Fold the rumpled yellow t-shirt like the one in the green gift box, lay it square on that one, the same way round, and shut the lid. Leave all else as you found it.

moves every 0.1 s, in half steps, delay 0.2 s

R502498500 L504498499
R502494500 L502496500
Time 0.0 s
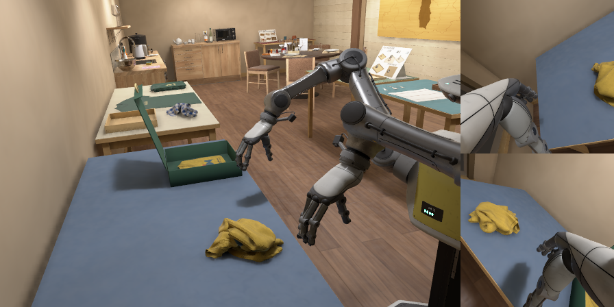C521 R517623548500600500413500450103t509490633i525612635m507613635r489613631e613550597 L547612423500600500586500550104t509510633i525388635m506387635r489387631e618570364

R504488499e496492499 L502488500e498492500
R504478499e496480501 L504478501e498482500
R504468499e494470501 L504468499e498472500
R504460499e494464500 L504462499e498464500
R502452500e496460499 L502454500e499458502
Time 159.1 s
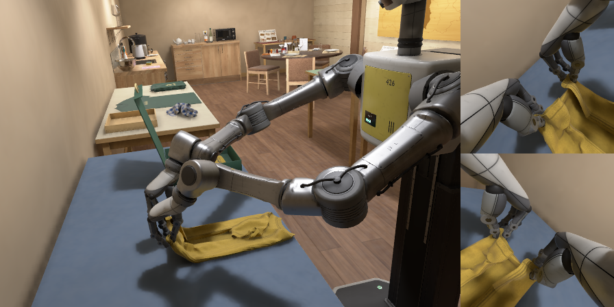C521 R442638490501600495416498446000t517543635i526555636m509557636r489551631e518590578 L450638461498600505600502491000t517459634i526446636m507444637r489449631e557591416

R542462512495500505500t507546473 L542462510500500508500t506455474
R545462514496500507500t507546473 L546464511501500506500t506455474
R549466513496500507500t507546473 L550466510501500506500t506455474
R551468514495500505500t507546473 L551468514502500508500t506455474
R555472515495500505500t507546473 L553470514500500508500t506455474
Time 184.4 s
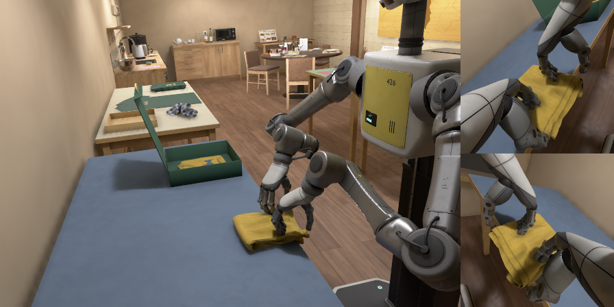C521 R532650515512599499423509437066t512510634i525592635m506593635r488593632e548615619 L540649483510599507598491481067t512490634i524407635m506407635r489407632e598618397

R505492505487512514500t498489500i500511500m500510500r500511500 L510492498507488519500t498511500i500490500m500489500r500489500
R511498503486508518500t498489500i500511500m500511500r500511500 L513496501505490521500t498511500i500490500m500489500r500489500
R514500505486506520500t499492500r500508500 L513500503502494524500
R516502504487506522500i500504500 L514504505502494526500i500496500
R517504504487506522500 L516506504502494524500
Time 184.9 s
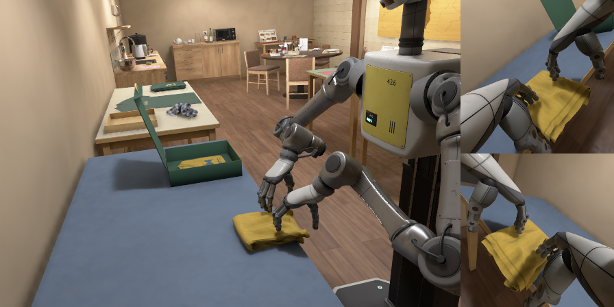C521 R534648516497599486417490445097t509494634i525608635m506608635r488608632e558621623 L542648483490599511599511489098t509506634i525392636m506392635r489391632e609624398

R517506502487506522500e556524517 L517506504502494524500
R517508502487506522500 L516506504502496524500
R517508504487504522500 L516508504502496526500e553516505
R517508504486504520500 L516508504502494526500e553514507
R517508502486506520500 L516508504502494524500
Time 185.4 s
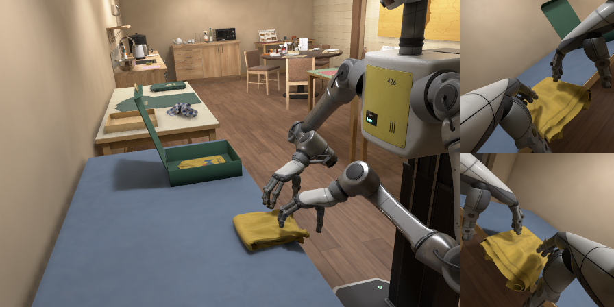C521 R537649517478594476419469451098t509494634i525609635m506608635r488609632e574628628 L545649484469594512595532494099t509506634i525391636m506391635r489391632e624630400

R517508502485506522500 L516510504502494524500
R515510502487506522500 L514510505502494526500
R513512501487504522500 L512510505502496526500
R510514500487504524500e547508507 L510514506500496525500
R510518500489504523500 L509518504498496525500
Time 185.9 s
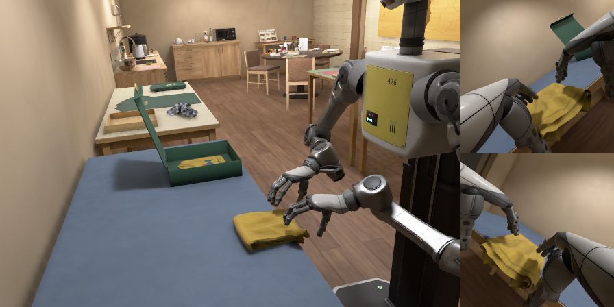C521 R540651517459584466425447460098t509494634i525609635m506608635r488609632e591632630 L547651485447584511585553500099t509506634i525391636m506391635r489391632e638634404

R510520500491504523500 L509520504498496525500e524504506
R511522501489502523500 L509522504498496525500
R511522501489502523500 L510522506498498525500
R510522500491504523500 L510522506498498525500
R508520498491504523500 L507520504498496525500
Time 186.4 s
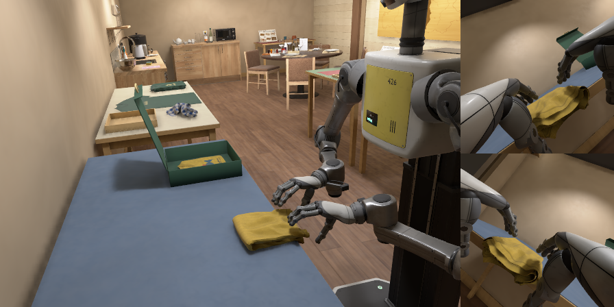C521 R542657517439568460439427469098t509494634i525609635m506608635r488609632e601634630 L549657487427568507568574501099t509506634i525391636m506391635r489391632e645636407

R506518499489502523500 L505518503498496523500
R504516499489502523500 L503516503498498523500
R501512498491502523500 L499512502498498523500
R488508493493502520500 L485508500497498521500
R472504488496500517500 L472504495497500519500
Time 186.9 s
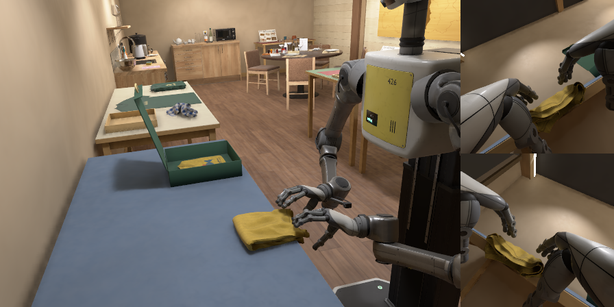C521 R542661516424549457456413478098t509494634i525609635m506608635r488609632e600636627 L549661487413549503549587501099t509506634i525391636m506391635r489391632e644638410

R467502490497500513500 L466502494497500513500
R471502491498500509500 L469502493498500509500
R480500493500500506500 L478500495498500507500
R486498495499500504500 L487498497497500505500
hold
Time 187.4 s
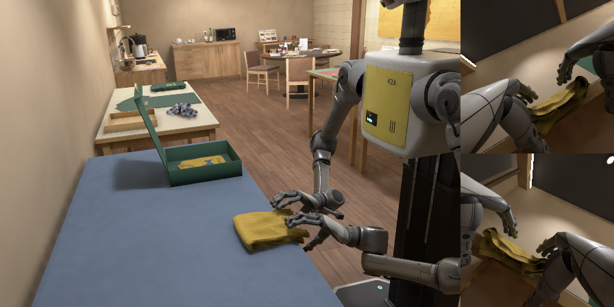C521 R534661513420540456465408480098t509494634i525609635m506608635r488609632e593637622 L540661486408539502539592499099t509506634i525391636m506391635r489391632e636639411

hold
L500498500
hold
hold
hold
R500498502499500502500t500503500i500496500m500496500r500498500 L502498500500500502500t500497500i500503500m500503500r500503500
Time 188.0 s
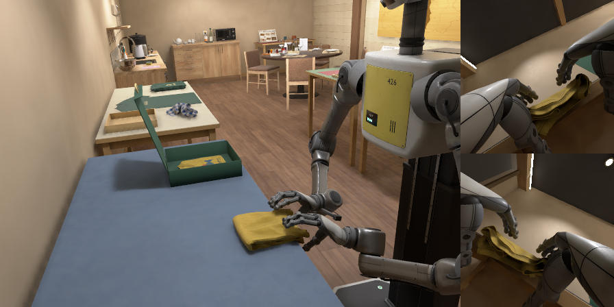C521 R533661513420540456466408480098t509494634i525609635m506608635r488609632e593637622 L540661486408539502539592498099t509506634i525391636m506391635r489391632e635639411

R502496501t501504500i500494500m500495500r500496500 L504496501t501496500i500505500m500505500r500504500
Rt501504500m500495500 L504496501t501496500r500504500
R504496501t501504500i500495500m500495500r500496500 L504496501t501496500i500504500m500505500r500504500
R504494501t501504500i500495500m500495500r500496500 L504494499t501496500i500504500m500505500r500504500
Rt501504500i500495500m500495500r500496500 Lt501496500i500504500m500505500r500504500
R502496500t501504500i500495500m500495500r500496500 L502496500t501496500i500504500m500505500r500504500
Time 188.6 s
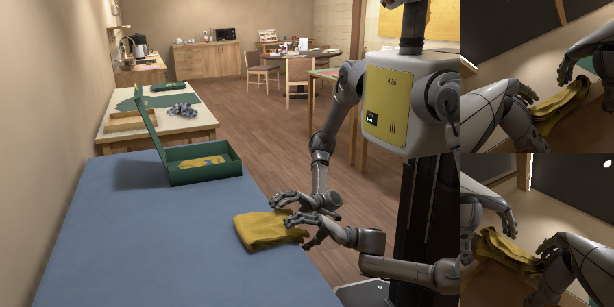C521 R534660513419539455467408481084t510500634i525600635m506601635r488604632e593637622 L540660486408539502538592499085t510500634i525398636m506398635r489397632e636639411

R502494500t501504500i500495500m500495500r500496500 L502496501t501496500i500504500m500505500r500504500
R502494501t501504500i500495500m500495500r500496500 L504496501t501496500i500504500m500505500r500504500
R504496501t501504500i500495500m500495500r500496500 L504496501t501496500i500504500m500505500r500504500
R504496501t501504500i500495500m500495500r500496500 L504494501t501496500i500504500m500505500r500504500
Rt501504500i500495500m501495500r500496500 Lt501496500i500504500m500505500r500504500
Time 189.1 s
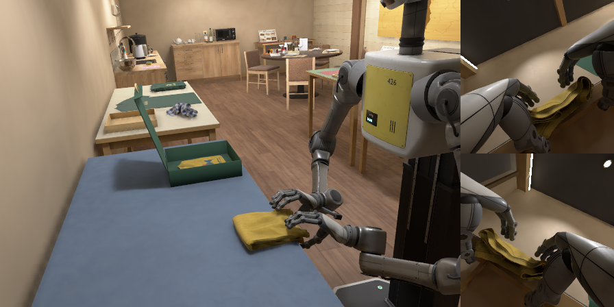C521 R534659513419539455467408481070t511506634i525592635m506593635r489597632e593637623 L541659486408539502539592499072t511494634i524405636m506406635r489403632e636639411

R502494501t501505500i500495500m501495500r500496500 L502496500t501496500i500504500m500505500r500505500
Rt501505500i500495500m500495500r500496500 L502494500t501496500i500504500m500505500r500505500
R504494499t501505500i500495500m500495500r500495500 L504494501t501496500i500505500m500505500r500505500
R504494499t501505500i500495500m500495500r500495500 L504496501t501495500i500505500m500505500r500505500
Rt501504500i500495500m500495500r500495500 L504496501i500505500m500505500r500505500
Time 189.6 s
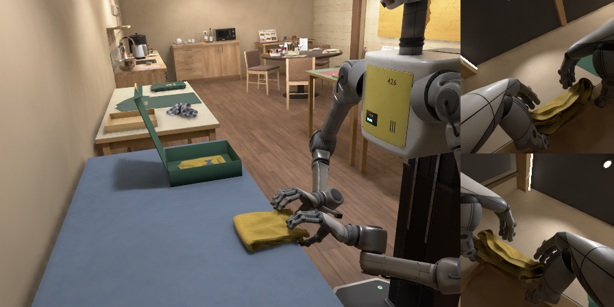C521 R534658513419539455467408481056t512513634i525585635m506586635r489591632e593637623 L541658486408539502539592499060t512488634i524411636m506413635r489410632e637638411

R502496501t501504500i500495500m500495500r500495500 L504496499t501496500i500505500m500505500r500505500
R502494501t501504500i500495500m500495500r500495500 L502496500t501496500i500505500m500505500r500505500
R504494501t501504500i500495500m500495500r500495500 L502494501t501496500i500505500m500505500r500505500
Rt501504500i500495500m500495500r500495500 Lt501496500i500505500m500505500r500505500
R502496501t501504500i500495500m500495500r500494500 L504496501t501496500i500505500m500505500r500505500
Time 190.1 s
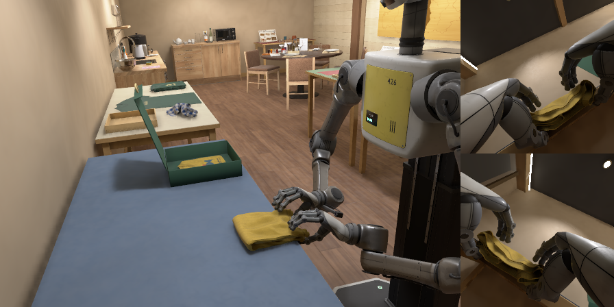C521 R535657514419539455467408481042t513519634i525577635m507578635r489583632e594637623 L542657486408539502539592499046t513482634i524419636m506421635r489418632e637638411

R502496501t501504500i500495500m500495500r500494500 L504494499t501496500i500505500m500505500r500506500
R504496501t501504500i500495500m500495500r500494500 L504494499t501496500i500505500m500505500r500506500
R504494499t501504500i500495500m500495500r500494500 Lt501496500i500505500m500505500r500506500
R502494500t501504500i500495500m500495500r500494500 L502496501t501496500i500505500m500505500r500506500
R502494501i500495500m500495500r500494500 L504494501t501496500i500506500m500505500r500506500
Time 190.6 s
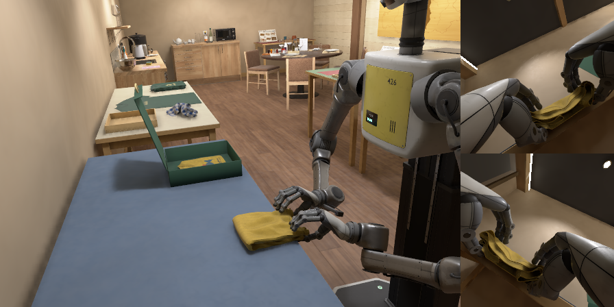C521 R535657514419539455467408481030t514524634i525570635m507571635r489575632e594637624 L542657486408539502539592499034t514477634i524426636m506428635r489426632e637638410

Rt501504500i500495500m500495500r500494500 L504494501t501496501i500506500m500505500r500506500
R504496501i500495500m500495500r500494500 Lt501496501i500506500m500505500r500506500
R504496499t501504500i500495500m500495500r500494500 L502496501t501496500i500506500m500505500r500506500
R502494500t501504501i500495500m500495500r500494500 L504494501t501494500i500506500m500505500r500506500
R502494501t501504501i500495500m500495500r500494500 Lt501493500i500506500m500506500r500506500
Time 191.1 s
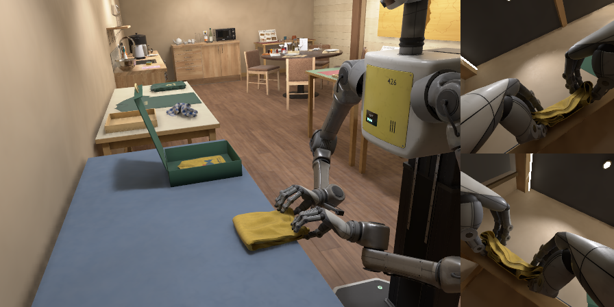C521 R536656514419538455467408481017t515529634i525563636m507563635r489566632e594637624 L543656486408539502539592499020t515472635i524434636m506436636r489435632e638638410

Rt501505500i500494500m500495500r500494500 L502496500i500506500m500506500r500506500
R504496501t501506500i500494500m500495500r500494499 L502494501t501494500i500506500m500506500r500506500
Rt501507500i500494499m500494500r500494499 Lt501493499i500507499m500506499r500506499
Rt501506500i500495499m500494500r500494500 Lt501492499i500508498m500507499r500506499
Rt501508499 Lt501495499i500505499m500503499
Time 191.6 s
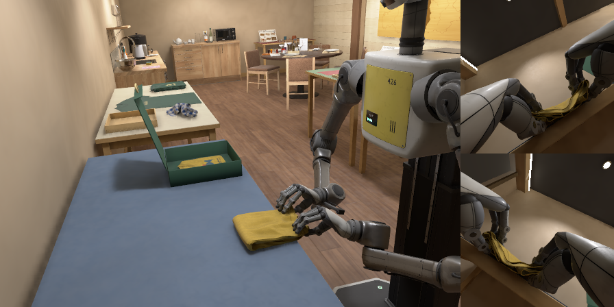C521 R536655514419538455467408481004t516535635i525555636m507556636r489556631e595636625 L543655486408539502539592499006t516465635i525442636m506443637r489445632e638638410

Rt502514496i498493497m499495497r500497500 Lt503478493i497512495m500507496
Rt504532488i495483493m499490494 Lt505461483i494521491m499512493
Rt506546476i492475487m498485490 Lt507451473i492527485m499516490
Rt507548473i492473485m498483490 Lt507452474i493527486m499516491
Rt507548473i493474485 Lt507452474i492526486
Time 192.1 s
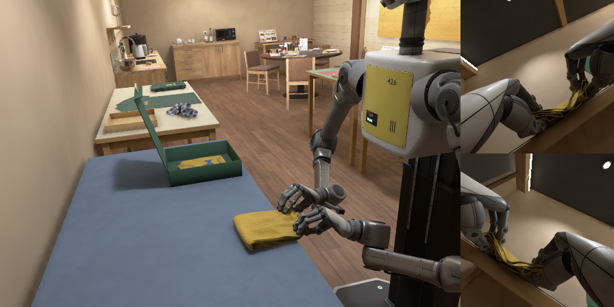C521 R536655514419538455467408481001t516536635i524553635m508556637r489551631e595636625 L543655486408539502539592499003t516464635i526446636m505444636r489448631e638638410

Rt507548473 Lt507452474
Rt507548473m496482490 Lt507452474m500517491
Rt507548474i492474486 Lt507452474
Rt507548474 L502498500502500501500t507452473i492527485
Rt507548474 Lt507452473
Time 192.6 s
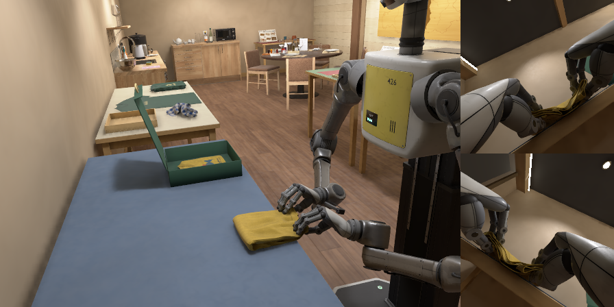C521 R536655514419538455467408481001t516538635i526553635m508557637r489551631e595636625 L543655486408539502539592498002t516463635i526445636m505444637r489447631e638638410

Rt507548473 L502500500500500500500t507452473
Rt507548473 Lt507452473
R500496500t507548473 L500496500t507452473
R498488499501500496500t507548473 L498488500501500496500t507452473
R496480499502500491500t507548473 L496478499502500491500t507452473
R493470498503500489500t507548473 L493470498503500489500t507452473e499494488
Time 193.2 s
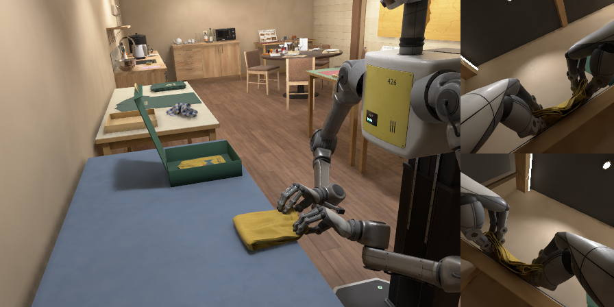C521 R536654514420540455465408481001t516538635i525553635m507557637r489551631e595636625 L543654486408539503539592499002t516463635i526445636m505444637r489447631e638638410

R489462497504500484500t507548473 L489464497505500486500t507452473
R484458496504500483500t507548473 L484458496504500483500t507452473
R483454496504502483500t507548473e503502497 L482454494505500480500t507452473
R482452494505502480500t507548473 L480452493505500480500t507452473
R478452495505500480500t507548473 L480454493505500480500t507452473
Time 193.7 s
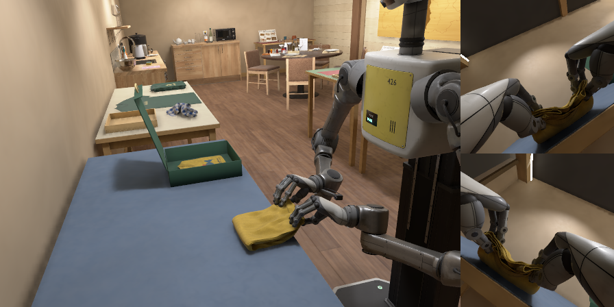C521 R532645513427553457452415477001t516538635i525553635m507556637r489551631e596636626 L539644485415553504553585503002t516463635i526446636m505444637r489447631e639637408

R478456495503500481500t507548474m498481490 L478454493506500482500t507451473
R476456494504502483500t507548474 L476456496504500483500t507451473
R474458494504502483500t507548473 L476458494504500483500t507451473e460500504
R473458492504500483500t507548473 L473458492504498483500t507451473e451498500
R471460493504500483500t507548473 L471460493504498483500t507451473
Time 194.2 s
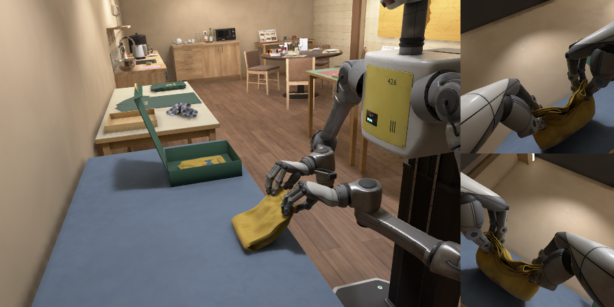C521 R525632511439569460436428474001t516537635i525553635m505556637r489551631e592638621 L532632483428568508569572506002t516464635i526446636m505445637r489448631e633637409

R471462493506500482500t507548473 L471462493504500483500t507451473
R471462493506500482500t507548473 L471460493504500484500t507451473
R471462493504502484500t507548473e429486472 L471460493504500484500t507451473
R471460493504502484500t507548473 L471460493504498483500t507451473
R471460493504500484500t507548473 L471460493504498483500t507451473
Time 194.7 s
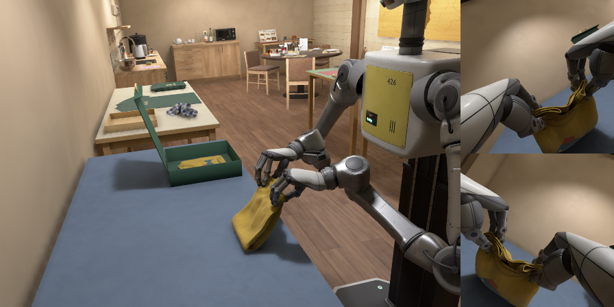C521 R517623509451579463425440471001t516538635i525553635m505556637r489551631e575636615 L524623481440579511580560509002t516464635i525446636m505445637r489448631e618635409

R471460493504500484500t507548473 L471460493504500484500t507451473e431474497
R471462493505500486500t507548473 L471462491503500487500t507451473
R471462493503500489500t507548473 L471462491501500489500t507451473
R471462493503502489500t507548473i492473485 L471462493503500489500t507451473
R469462493503502487500t507548473 L471462493503500487500t507451473
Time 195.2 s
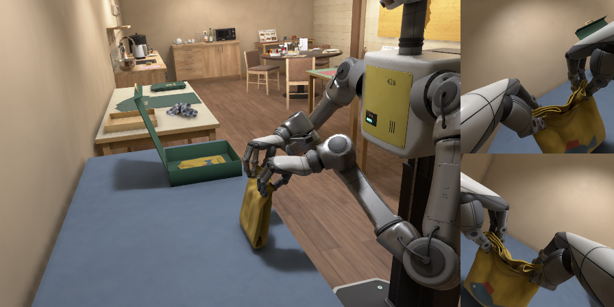C521 R509614507462586466419451469001t516538635i525553635m505556638r489551631e558630607 L516614479450585513586549510002t516464635i525446636m505445637r489448631e600629409

R469460493503500487500t507548473 L469462493503500487500t507451474
R471460493503500489500t507548473e445462479 L469460493503498487500t507451474
R473460492503500489500t507548473e448460480 L473460492503498489500t507451473
R476458494503500489500t507548473 L476458494501500489500t507451473
R478456495501500489500t507548473 L478458493501500489500t507451473
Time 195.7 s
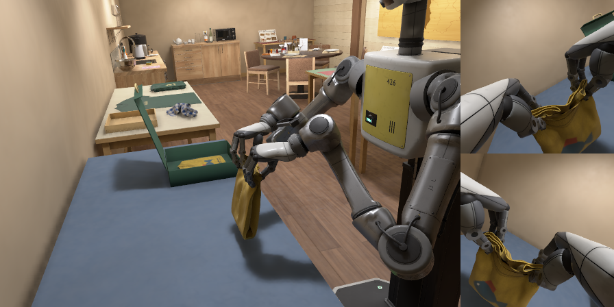C521 R500603505473591469413463468001t516538635i525553635m505556638r489551631e543620600 L507604477462591516592537512002t516464635i525447635m505445637r489448631e586621410

R478458495502500491500t507548473 L478458493502500491500t507451473
R478458495502500493500t507548473 L478458495502500491500t507451473e458462498
R478456495502500493500t507548473 L480456495502500491500t507451473
R480458495502502491500t507548473 L482456494502500493500t507451473
R484460496502502493500t507548473 L484460496502500493500t507451473
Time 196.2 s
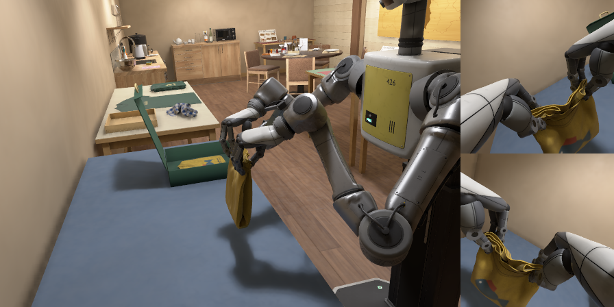C521 R495594504480594471410471467001t516538635i525553635m505556638r489551631e533611595 L502594476469593518595529512002t516464635i525447635m505445637r489448631e574611410

R489466497501500496500t507548473 L489468497t507451473
R493476498499500496500t507548473 L493476498501498496500t507451473
R496484499500500498500t507548473 L496484499t507451473
Rt507548473 Lt507451473
Rt507548473 Lt507451473
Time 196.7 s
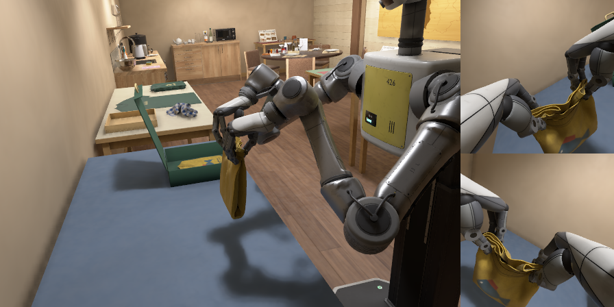C521 R491586503485595472409476467001t516538635i525553635m505556638r489551631e527605591 L498586475474595519596524513002t516464635i525447635m505445637r489448631e568605412

Rt507548473 Lt507451473
Rt507548473 Lt507451473
Rt507548473 Lt507451473
Rt507548473 Lt507451473
Rt507548473 Lt507451473
Rt507548473 Lt507451473
Rt507548473 Lt507451473
Rt507548473 Lt507451473
Rt507548473 Lt507451473
Rt507548473 Lt507451473
Rt507548473 Lt507451473
Rt507548473 Lt507451473
Rt507548473 Lt507451473
Rt507548473 Lt507451473
Rt507548473 Lt507451473
Rt507548473 Lt507451473
Rt507548473 Lt507451473
Rt507548473 Lt507451473
Rt507548473 Lt507451473
Rt507548473 Lt507451473
Rt507548473 Lt507451473
Rt507548473 Lt507451473
Rt507548473 Lt507451473
Rt507548473 Lt507451473
Rt507548473 Lt507451473
Rt507548473 Lt507451473
Rt507548473 Lt507451473
Rt507548473 Lt507451473
Rt507548473 Lt507451473
Rt507548473 Lt507451473
Rt507548473 Lt507451473
Rt507548473 Lt507451473
Rt507548473 Lt507451473
Rt507548473 Lt507451473
Rt507548473 Lt507451473
Rt507548473 Lt507451473
Rt507548473 Lt507451473
Rt507548473 Lt507451473
Rt507548473 Lt507451473
Rt507548473 Lt507451473
Rt507548473 Lt507451473
Rt507548473 Lt507451473
Rt507548473 Lt507451473
Rt507548473 Lt507451473
Rt507548473 Lt507451473
Rt507548473 Lt507451473
Rt507548473 Lt507451473 B500498500
Rt507548473 Lt507451473 B500493500
Rt507548473 L502498501t507451473 B500486500
Rt507548473 Lt507451473 B500478501
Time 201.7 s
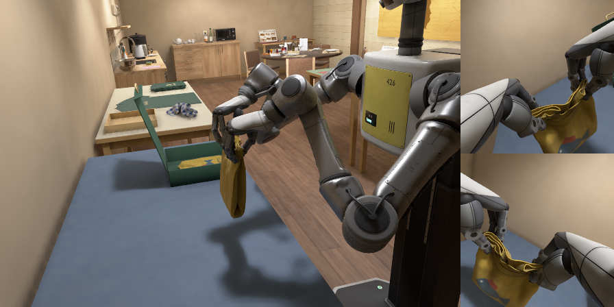C521 R491586503485595472409476467001t516538635i525553635m505556638r489551631e527605592 L498586476473594519596524513002t516464635i525447635m505445637r489448631e567605413

Rt507548473 Lt507451473 B500470501
Rt507548473 Lt507451473 B500463500
Rt507548473 Lt507451473 B500456500
Rt507548473 Lt507451473 B500450501
Rt507548473 Lt507451473 B501445501
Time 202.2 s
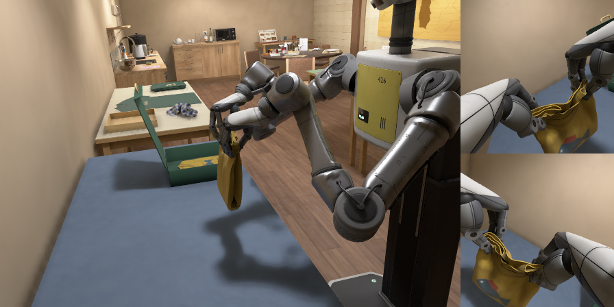C521 R487586520485595472409476467001t516538635i525553635m505556638r489551631e523605609 L494586493473594519596524513002t516464635i525447635m505445637r489448631e564605430

Rt507548473 Lt507451473 B501441501
Rt507548473 Lt507451473 B500437501
Rt507548473 Lt507451473 B500433501
Rt507548473 Lt507451473 B500430501
Rt507548473 Lt507451473 B501429501
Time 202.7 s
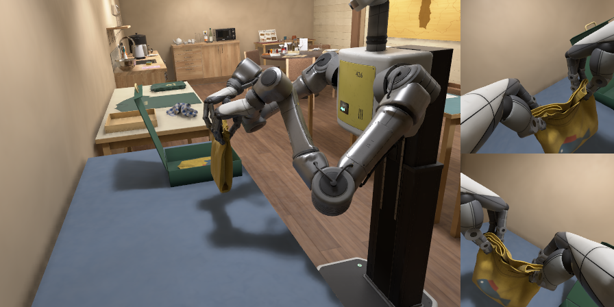C521 R479586552485595472409476466001t516538635i525553635m505556637r489551631e515605640 L487586524473594519596524513002t516464635i525447635m505445637r489448631e556605461

Rt507548473 Lt507451473 B501429501
Rt507548473 Lt507451473 B501429501
Rt507548473 Lt507451473 B500430501
Rt507548473 Lt507451473 B500432501
Rt507548473 Lt507451473 B500435501
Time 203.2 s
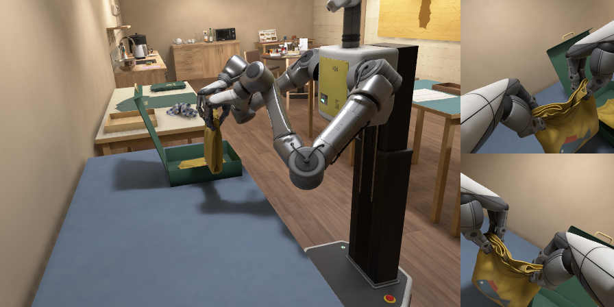C521 R470586589485595471409476466001t516538635i525553635m505556637r489551631e505605677 L477586561473595519596524514002t516464635i525447635m505445637r489448631e547605499

Rt507548473 Lt507451473 B500439501
R503498497t507548473 Lt507451473 B500442501
Rt507548473 Lt507451473 B501447501
Rt507548473 Lt507451473 B501453501
Rt507548473 Lt507451473 B500459500
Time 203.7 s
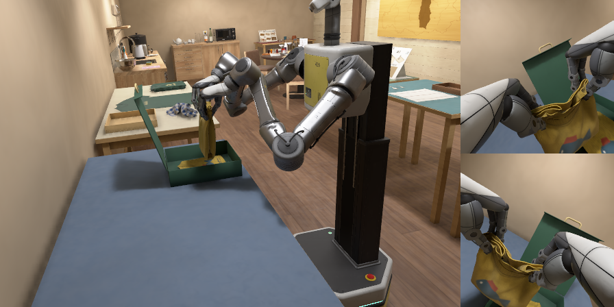C521 R463586618485595471409476466000t516538635i525553635m505555637r489551631e497605708 L470586590473595519596524514002t516464635i525447635m505445637r489448631e540605530

Rt507548473 Lt507451473 B500466500
Rt507548473 Lt507451473 B500473500
Rt507548473 Lt507451473 B500480500
Rt507548473 Lt507451473 B500488500
Rt507548473 Lt507451473
